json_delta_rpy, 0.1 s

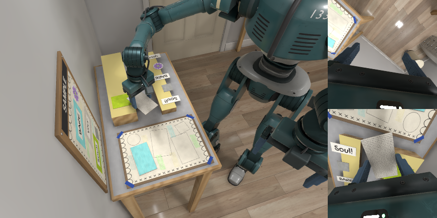R 435 -310 109, 0 0 -100, 100 -7 0, 65. L 440 180 268, 0 0 -100, 0 100 0, 110. Base. Camera 752 110 728, -44 -42 -80, -67 74 -2

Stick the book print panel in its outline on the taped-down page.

{"right": {"position": {"x": 8.6, "y": 26.0, "z": -3.2}, "rotation": {"roll": 0.4, "pitch": 0.2, "yaw": -5.5}, "grip": 0.51}}
